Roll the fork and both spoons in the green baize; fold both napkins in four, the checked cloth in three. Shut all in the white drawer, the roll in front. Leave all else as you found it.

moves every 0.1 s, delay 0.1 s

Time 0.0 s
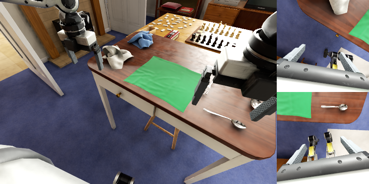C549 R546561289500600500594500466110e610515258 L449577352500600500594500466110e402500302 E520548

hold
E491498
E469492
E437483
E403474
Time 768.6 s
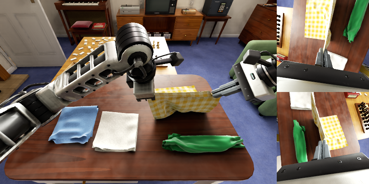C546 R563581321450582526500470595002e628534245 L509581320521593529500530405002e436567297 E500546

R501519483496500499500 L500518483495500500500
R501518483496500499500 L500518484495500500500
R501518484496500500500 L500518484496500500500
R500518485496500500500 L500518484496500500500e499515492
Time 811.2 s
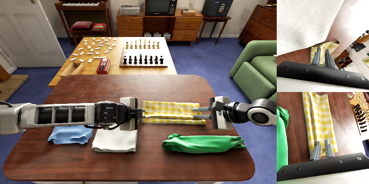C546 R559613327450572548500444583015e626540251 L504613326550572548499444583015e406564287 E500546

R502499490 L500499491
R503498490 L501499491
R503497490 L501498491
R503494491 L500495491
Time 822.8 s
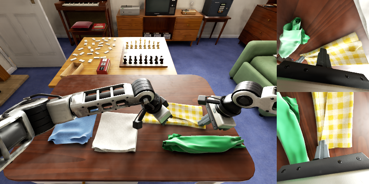C546 R563618318479597514499486599000e623541262 L525616320544589510448517584000e431570294 E500546

L488501501
L488500501
L488500501
L488500502
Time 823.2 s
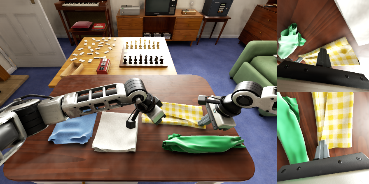C546 R563618318479597514499486599000e623541262 L520616320544589510448517584000e426570293 E500546

L488500502
L488500501
L487500501
L488500501
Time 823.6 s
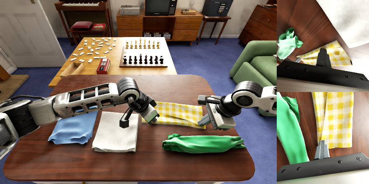C546 R563618318479597514499486599000e623541262 L515616321544589510448517584000e423569292 E500546

L488500501
L488500501
L488500501
L489500501
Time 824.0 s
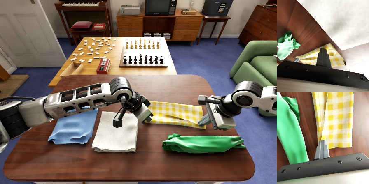C546 R563618318479597514499486599000e623541262 L510616321544589510448517584000e418569291 E500546

L491501501
L495501500
L498500500
L499500500
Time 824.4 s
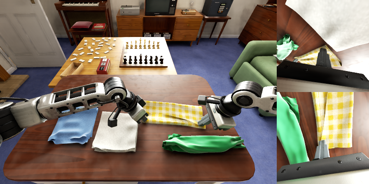C546 R563618318479597514499486599000e623541262 L506616322544589510448517584000e415568290 E500546

hold
hold
R500498500500500500528 L500497500499498500534
R500496500 L500493500497495500500
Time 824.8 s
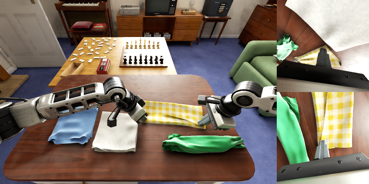C546 R563618318479597514499486599000e623540262 L506616322544589510448517584003e414568290 E500546

R499493500 L499487501495490501500
R499491499 L499484501493486501500
R499491500499501501500 L499486502491480500500
R498493500 L498490503489475500500
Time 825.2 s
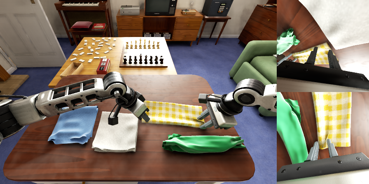C546 R563615317479597513500486599028e623540261 L505610322542590509434523572034e415567291 E500546

R498495501499501501500 L498495503487472499500
R497496501499501502500 L499498504487470498500
R497496501498501502500 L499499504487470498500
R497496501498501502500 L498499504486470498500e503502500
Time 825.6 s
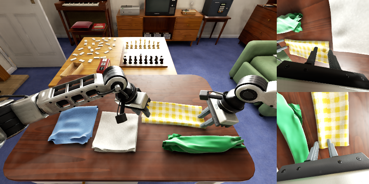C546 R562613318477597512502488599028e623539261 L505608323540591509414534538034e417568291 E500546

R497496501 L498499504486469498500
R498497501499501501500 L499499504487469498500
R498498501499502502500 L499500504487469498500
R498498502498502502500 L499501504486469498500
